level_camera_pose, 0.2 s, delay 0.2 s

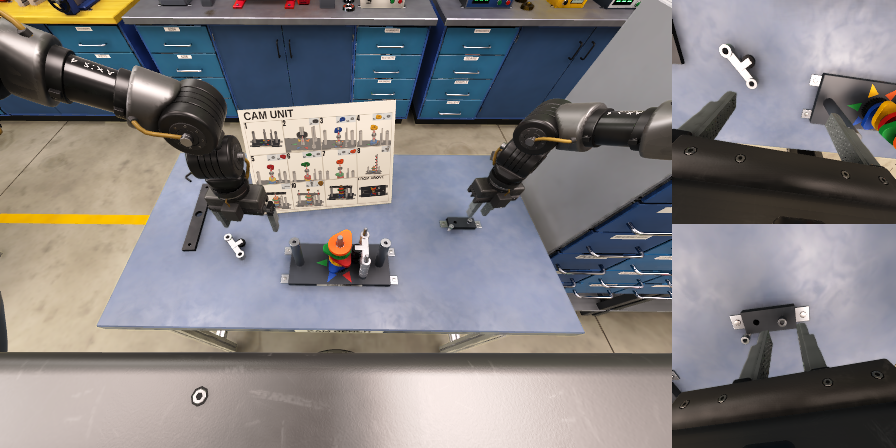R 404 602 429, 0 100 0, 100 0 9, 31. L -204 521 335, 0 100 -1, 99 0 -10, 110. Base. Head 0 57. Camera 1523, 0 84 54, 100 0 0
R601651357500600500600500509031 L449630334500600499599500490110 B500500500 E500500

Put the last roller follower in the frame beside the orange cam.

L436637336500600500591500458110
